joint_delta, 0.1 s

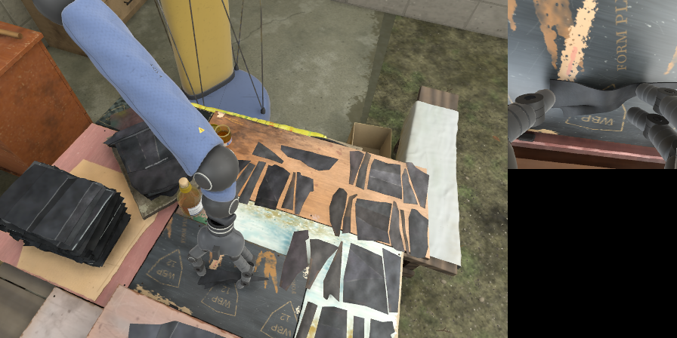R joints 85 45 -117 60 -53 -7 69, 954 -640 754, 23 -25 -94, 76 65 2, 88, tips 0 -54 177, 15 59 178, -15 53 178. Torso joints 738. Camera 1188 -718 1651, -41 32 -85, 62 78 0

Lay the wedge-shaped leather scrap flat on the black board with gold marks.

R513478493478445496508499t500500500i500496500m500500500
